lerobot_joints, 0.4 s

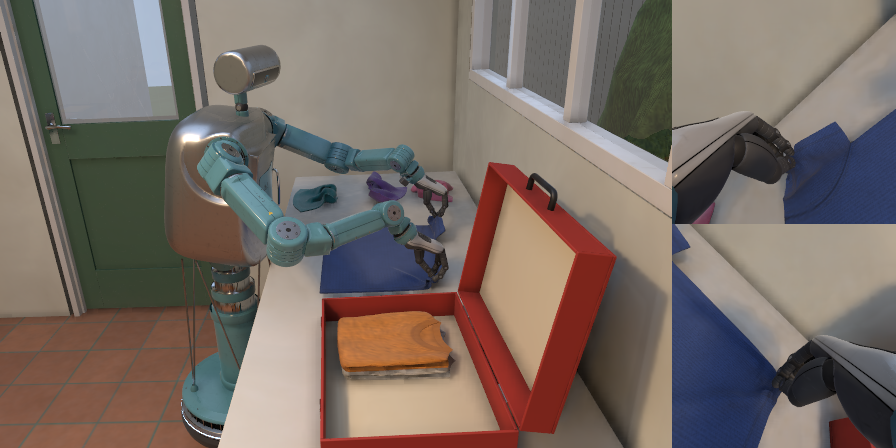R joints 61 42 -56 89 -142 61 -142, 633 -255 38, 6 1 -100, 100 7 6, 0, tips 14 53 118, 21 49 122, 3 58 124. L joints 70 13 -55 72 23 -77 49, 677 100 73, 4 0 -100, -100 -7 -4, 0, tips 17 -46 121, 23 -57 126, 5 -51 124. Torso joints 239. Base. Camera 518 -1607 749, -9 92 -38, 100 8 -5
{"right_j1.pos": 61.3, "right_j2.pos": 42.5, "right_j3.pos": -55.5, "right_j4.pos": 89.5, "right_j5.pos": -141.8, "right_j6.pos": 61.3, "right_j7.pos": -141.6, "right_grip.pos": 0, "right_thumb_x.pos": 13.7, "right_thumb_y.pos": 53.2, "right_thumb_z.pos": 117.9, "right_index_x.pos": 21.4, "right_index_y.pos": 48.6, "right_index_z.pos": 121.9, "right_middle_x.pos": 3.4, "right_middle_y.pos": 58.0, "right_middle_z.pos": 124.4, "left_j1.pos": 70.5, "left_j2.pos": 13.0, "left_j3.pos": -55.4, "left_j4.pos": 71.6, "left_j5.pos": 23.2, "left_j6.pos": -76.6, "left_j7.pos": 49.2, "left_grip.pos": 0, "left_thumb_x.pos": 17.1, "left_thumb_y.pos": -46.0, "left_thumb_z.pos": 121.4, "left_index_x.pos": 23.1, "left_index_y.pos": -57.3, "left_index_z.pos": 125.6, "left_middle_x.pos": 4.9, "left_middle_y.pos": -51.4, "left_middle_z.pos": 124.1, "t1.pos": 238.5, "forward.pos": 0.0, "left.pos": 0.0, "turn_left.pos": 0.0}

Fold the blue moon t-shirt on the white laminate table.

{"right_j1.pos": 59.4, "right_j2.pos": 45.8, "right_j3.pos": -54.7, "right_j4.pos": 96.2, "right_j5.pos": -144.7, "right_j6.pos": 61.5, "right_j7.pos": -137.9, "right_grip.pos": 0, "right_thumb_x.pos": 19.9, "right_thumb_y.pos": 73.0, "right_thumb_z.pos": 105.6, "right_index_x.pos": 19.5, "right_index_y.pos": 33.1, "right_index_z.pos": 113.2, "right_middle_x.pos": 4.8, "right_middle_y.pos": 45.1, "right_middle_z.pos": 118.2, "left_j1.pos": 69.3, "left_j2.pos": 16.6, "left_j3.pos": -54.5, "left_j4.pos": 85.8, "left_j5.pos": 22.4, "left_j6.pos": -85.7, "left_j7.pos": 52.7, "left_grip.pos": 0, "left_thumb_x.pos": 20.3, "left_thumb_y.pos": -75.6, "left_thumb_z.pos": 103.5, "left_index_x.pos": 18.7, "left_index_y.pos": -30.3, "left_index_z.pos": 111.6, "left_middle_x.pos": 5.0, "left_middle_y.pos": -41.2, "left_middle_z.pos": 118.5, "t1.pos": 238.5, "forward.pos": 0.0, "left.pos": 0.0, "turn_left.pos": 0.0}
